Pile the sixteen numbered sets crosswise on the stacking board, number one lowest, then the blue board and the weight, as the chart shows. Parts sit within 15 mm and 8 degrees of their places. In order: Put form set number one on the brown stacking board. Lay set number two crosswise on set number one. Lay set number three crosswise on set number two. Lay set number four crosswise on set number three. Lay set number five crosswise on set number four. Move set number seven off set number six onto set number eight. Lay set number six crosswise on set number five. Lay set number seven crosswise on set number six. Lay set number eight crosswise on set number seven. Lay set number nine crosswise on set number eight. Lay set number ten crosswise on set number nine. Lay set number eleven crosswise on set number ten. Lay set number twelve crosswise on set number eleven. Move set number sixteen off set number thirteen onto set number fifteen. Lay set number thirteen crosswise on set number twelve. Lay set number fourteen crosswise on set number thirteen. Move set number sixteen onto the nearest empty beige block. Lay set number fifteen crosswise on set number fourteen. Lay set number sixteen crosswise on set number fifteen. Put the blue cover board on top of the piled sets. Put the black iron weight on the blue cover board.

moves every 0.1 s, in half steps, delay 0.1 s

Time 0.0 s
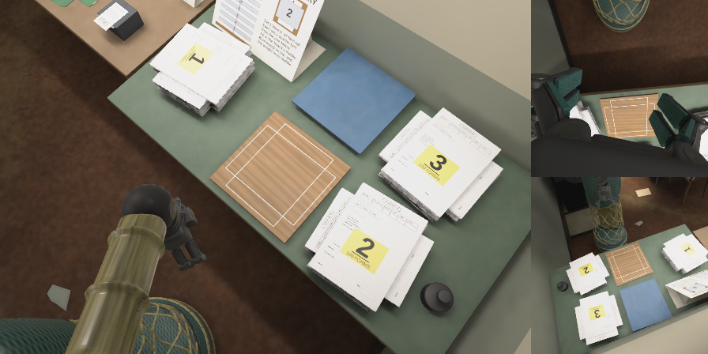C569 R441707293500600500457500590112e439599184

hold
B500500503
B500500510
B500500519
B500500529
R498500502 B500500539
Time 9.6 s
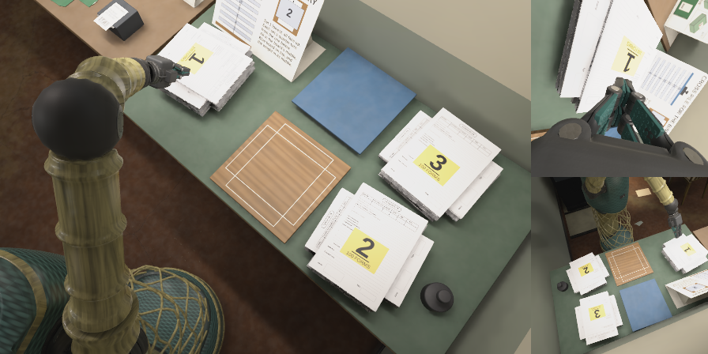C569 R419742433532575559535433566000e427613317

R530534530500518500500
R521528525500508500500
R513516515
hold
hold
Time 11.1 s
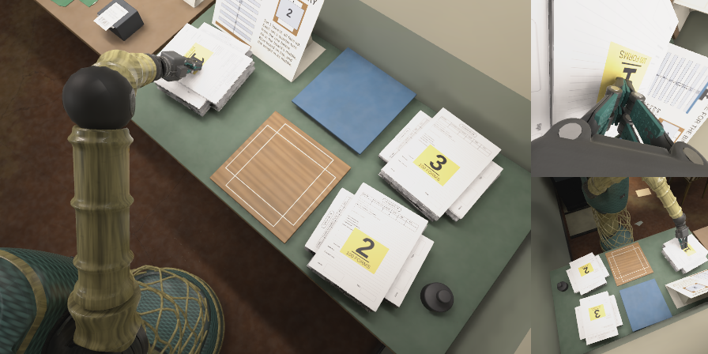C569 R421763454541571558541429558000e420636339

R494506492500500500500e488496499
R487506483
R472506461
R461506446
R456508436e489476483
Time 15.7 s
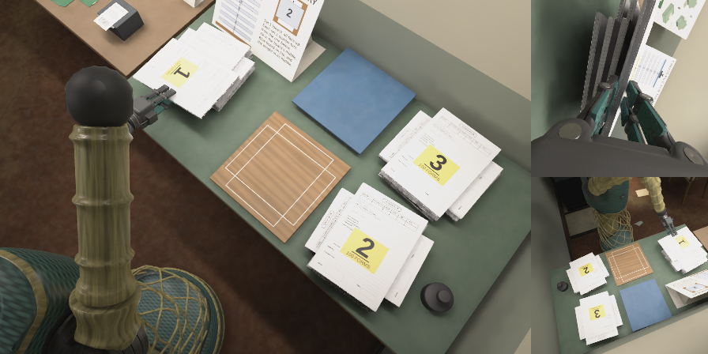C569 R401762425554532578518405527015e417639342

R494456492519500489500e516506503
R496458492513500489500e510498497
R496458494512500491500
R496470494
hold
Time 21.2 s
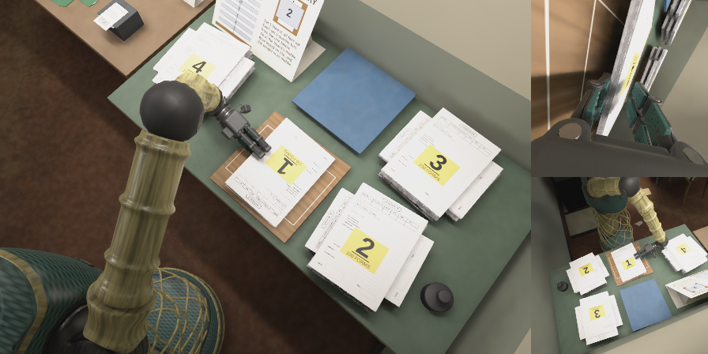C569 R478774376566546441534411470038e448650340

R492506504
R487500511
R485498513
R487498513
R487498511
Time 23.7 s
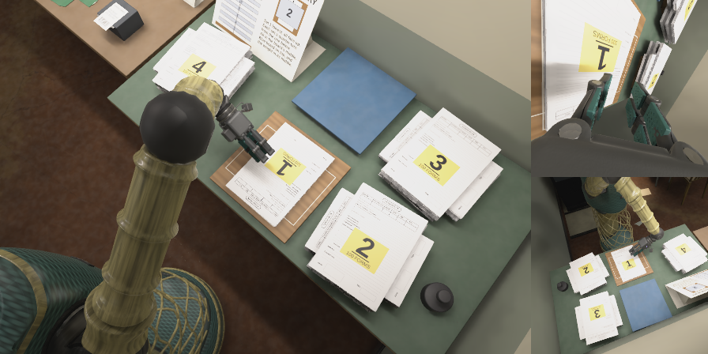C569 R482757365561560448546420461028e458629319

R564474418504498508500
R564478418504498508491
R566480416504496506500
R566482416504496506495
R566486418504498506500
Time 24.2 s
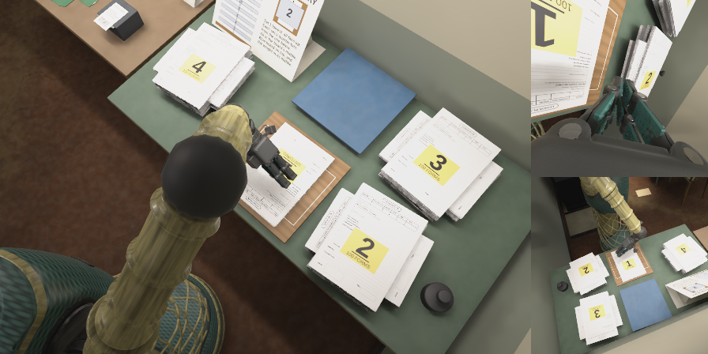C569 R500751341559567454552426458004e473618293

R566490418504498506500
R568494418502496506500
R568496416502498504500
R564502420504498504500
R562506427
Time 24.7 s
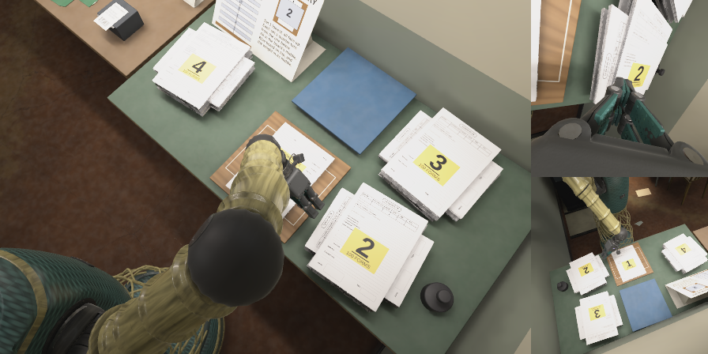C569 R519749318555572459558431457000e485614266

R553508437502498502500
R543508452
R532508462
R525506473
R513504485
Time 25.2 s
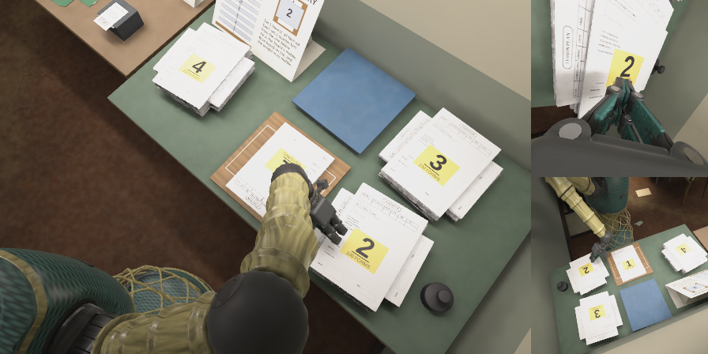C569 R532751303554574461560433456000e491615249

hold
hold
R498498500
R504502502
R529518508498500498500
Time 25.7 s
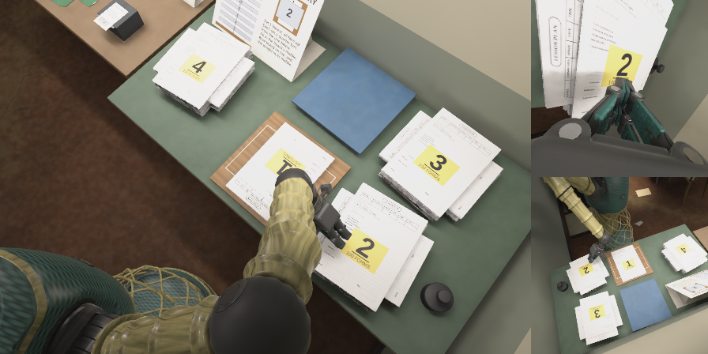C569 R534752300555574461560433456000e491615248

R555536519496498496500
R569546524496498494500
R567546520498498494500
R539540512
R510534505500500498500
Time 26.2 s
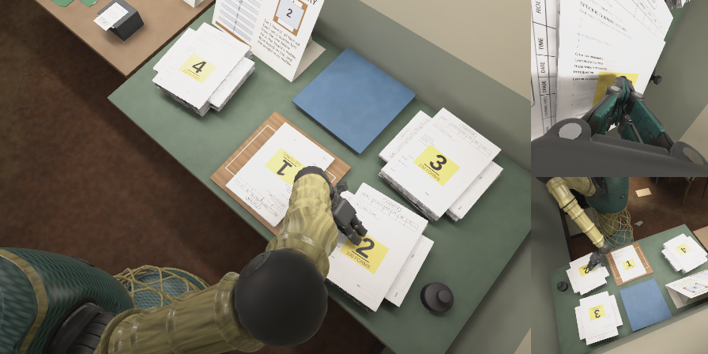C569 R548761305557571459558430459000e497624258

R492518506
R483506513
R463508526
R444508539
R432508546
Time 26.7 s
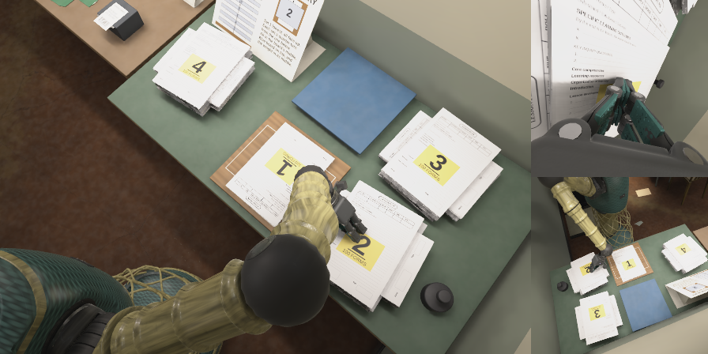C569 R546765308558570459557429459000e498626264

R434508544
R456508530
R477504515
R488490507
R487472511502500500520
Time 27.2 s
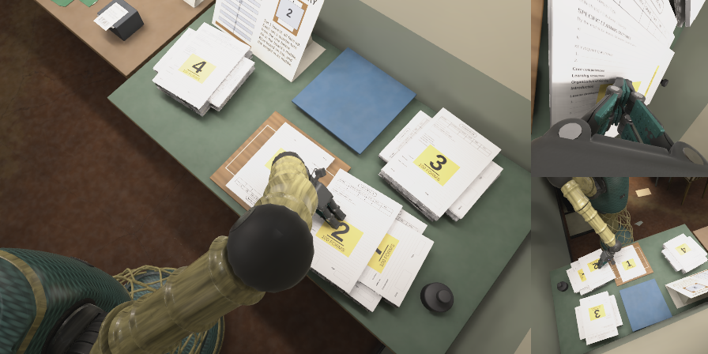C569 R533765317558570458557428460000e494625273

R469456528498500494500
R452452547491500488540
R443458559489500485532
R443464561489500485525
R449470553489500485500
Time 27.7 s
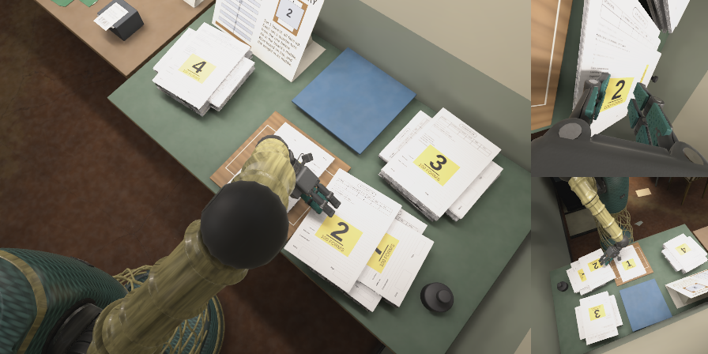C569 R524755326563564456552423463042e484620282

R454476547489500487500
R472486530
hold
hold
hold
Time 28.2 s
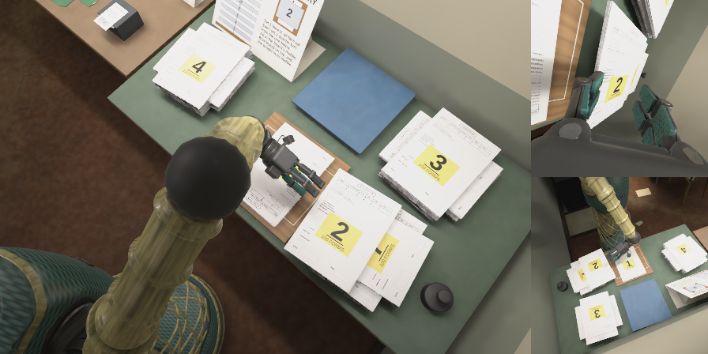C569 R514750336569554452545416469060e473619295

R486538493493500490479
R477574485487502481471e481556593
R491578480487502483500e491562585
R513560475493500490500
R526538469498500496500
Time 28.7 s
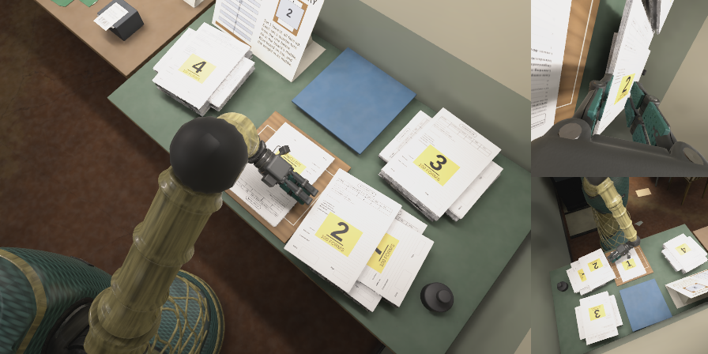C569 R512762334573544448536410474031e471629309

R531524472
R529516478
R523512485
R512506491
R502500496
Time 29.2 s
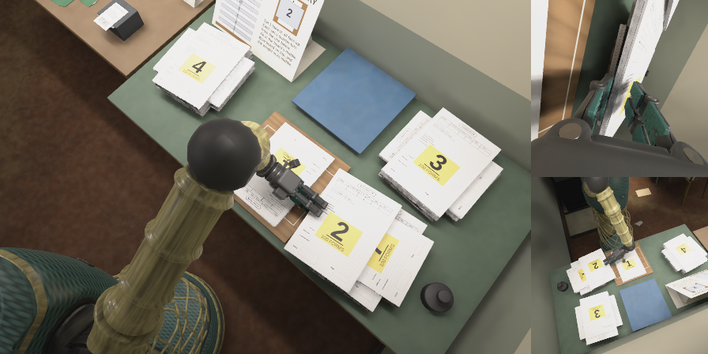C569 R519769327573542447534409475031e476634310

hold
R500498500500500500469
R500500500
hold
hold
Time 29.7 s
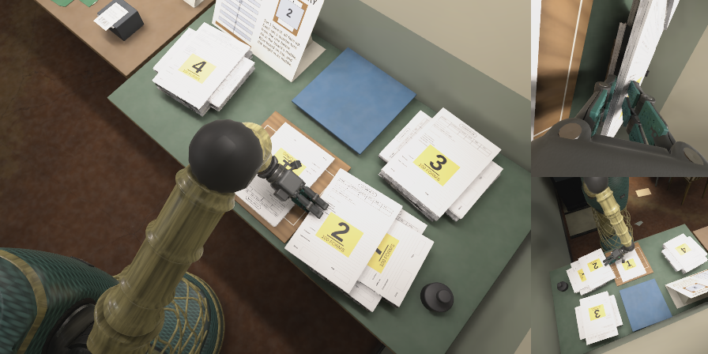C569 R520770326574542447534409476021e476634310

R498498500500500500500
R498488500498500496500
R496476502496500492500
R496462502493500488500
R494454502491500484500
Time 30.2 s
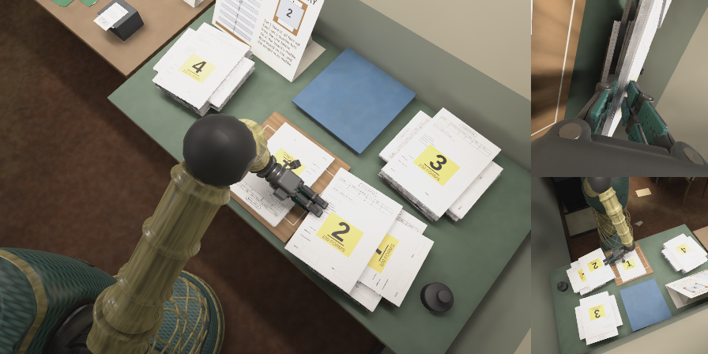C569 R520767326576536445529407479017e472634314

R492454504489500483500
R490456507487500481500
R490458507491500484500
R492458504493500488500
R494472502
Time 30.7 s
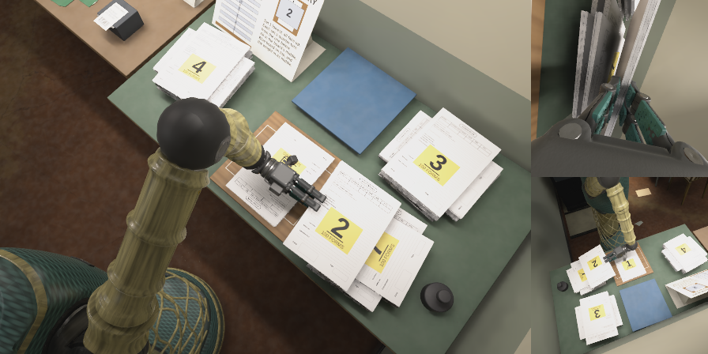C569 R519755328580517443514402490011e462632320

R496486502498500496500
hold
R500498500496500494500
hold
hold
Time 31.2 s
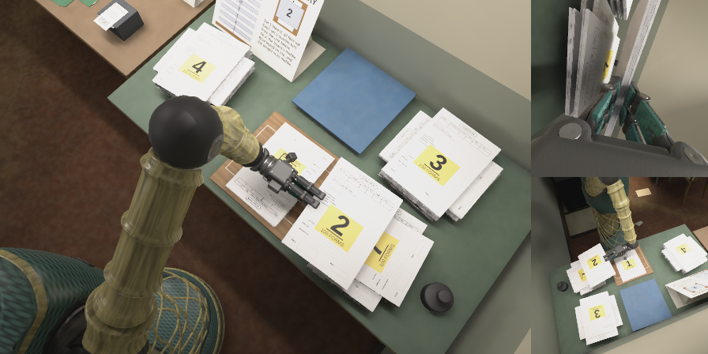C569 R518752328580515442512401491011e460631320

B500500499
B495500491
B486500476
R499494490 B477501460
B469501447
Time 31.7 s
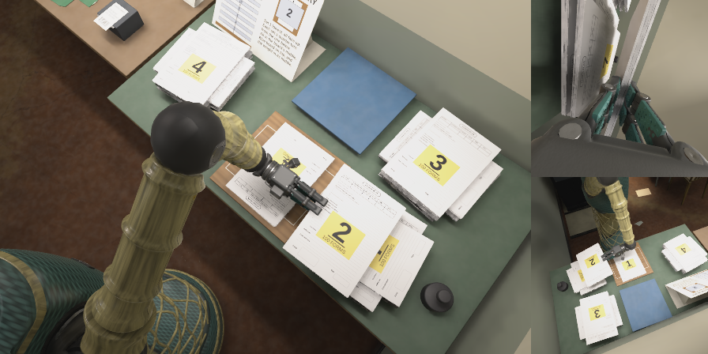C569 R519752324579514441511401492011e461631313

R500496492 B463502440
B462502437
B463502439
B467502446
B474501457
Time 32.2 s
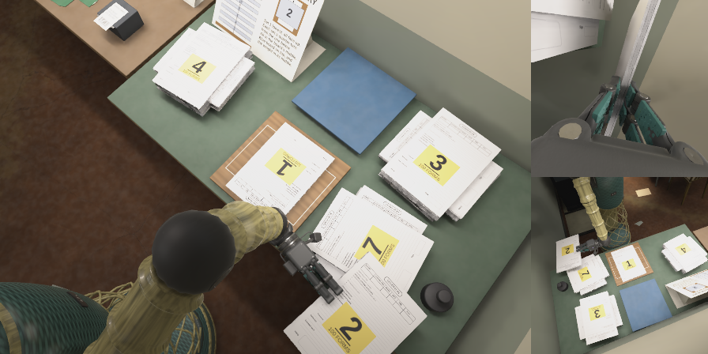C569 R525752266565514425509401489011e466631269

B483500474
R499498510
R499498512
hold
hold
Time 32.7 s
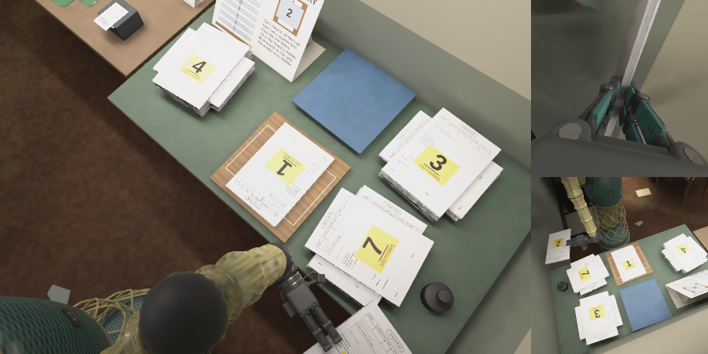C569 R522752239556514419508401488011e465631252

hold
hold
hold
hold
hold
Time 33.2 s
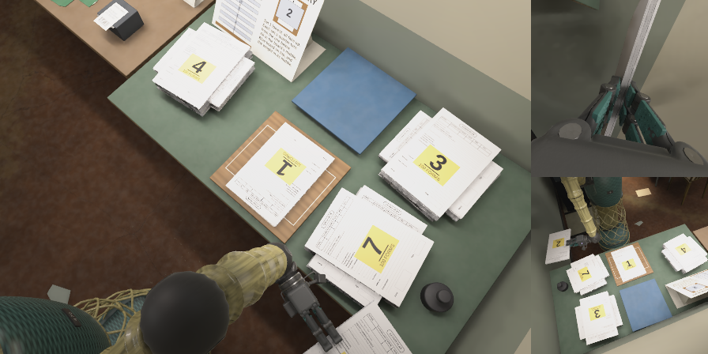C569 R522752239556514418508401488011e465631251

R484492533498488498500
R470486566496474498500
R460482582496468498500
R460484580496466498500
R466486574498464498500
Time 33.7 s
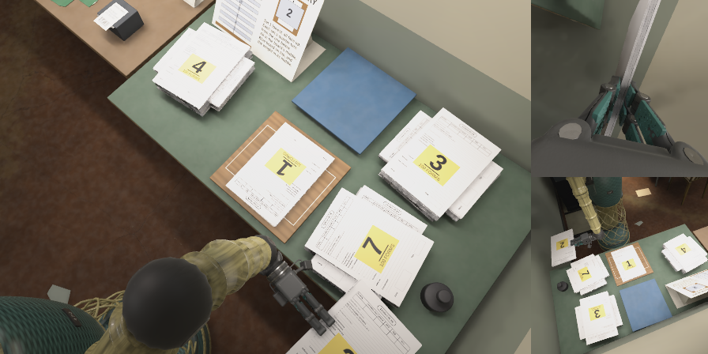C569 R519751248566514427510401490011e458628257

R470488570498464498500
R468486570498466496500
R468488568498466496500
R470488566498464498500
R471488562498464498500
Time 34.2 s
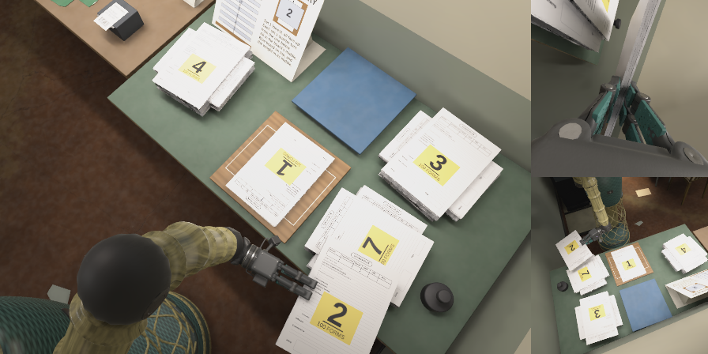C569 R509748268588514454512401493011e445623264

R471490564498466496500
R471492564498466496500
R471492564498466496500
R471492560498466498500
R473494562500464498500
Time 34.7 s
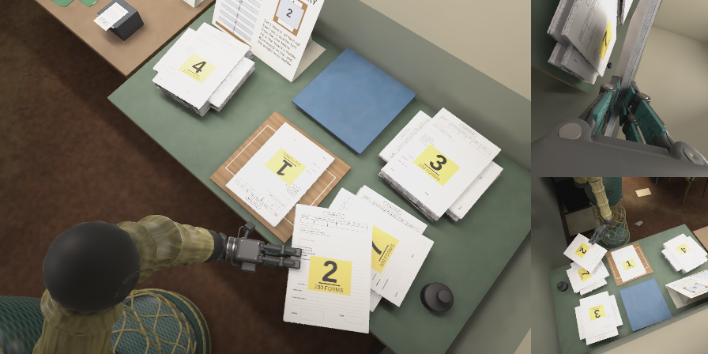C569 R501746288599514490514401499011e435620267

R473496562500464496500
R471498564500466496500
R469500564500466496500
R469500564500466496500
R471504564500466496500
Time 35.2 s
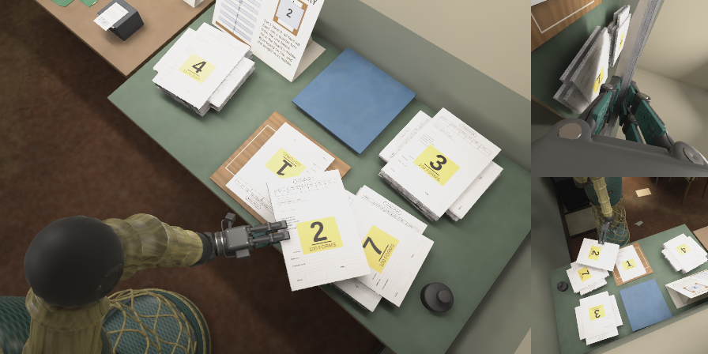C569 R493746306596515525514401504011e431619268

R470508568500464498500
R468512570500464498500e501516516
R468518572502466496500e501526526
R466526574502466496500e504534534
R464536574502466498500e508540538
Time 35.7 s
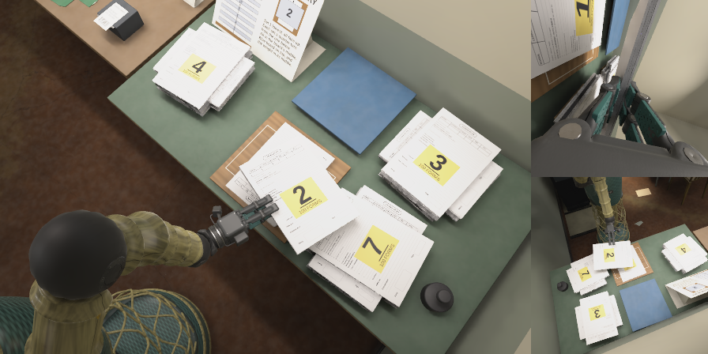C569 R486748322583515554512401509011e431622272

R468540570502470498500e510546540
R473540558502482498500e506548540
R478534545502492498500e519544527
R487520525e525530511
Re514514503
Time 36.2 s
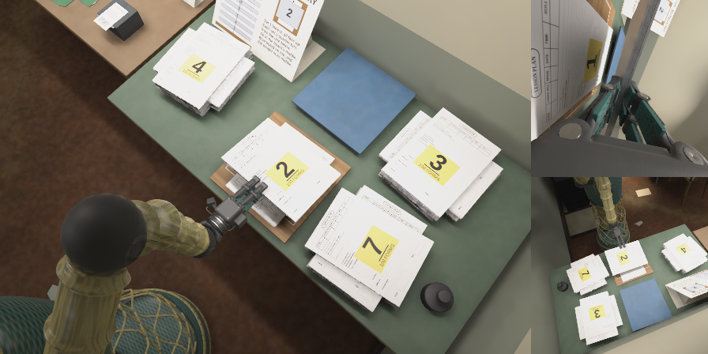C569 R476760342566515573510401512011e434632280

hold
hold
hold
R500496500504500496500
R502512504506500496500
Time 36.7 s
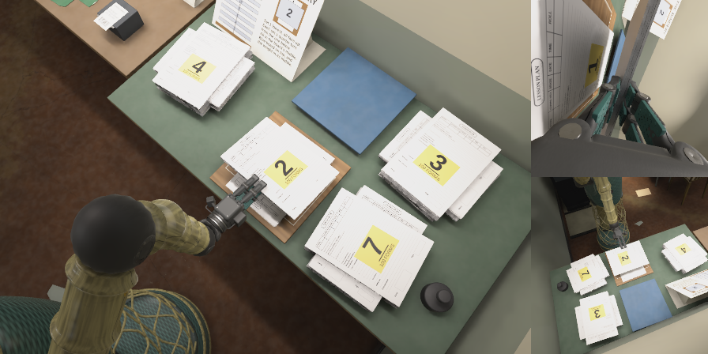C569 R476761343566516573510401512011e436633280

R503542514e514546529
R503554516e512554535
R500546508e510546530
R498530500e509532520
R498524496e507526516
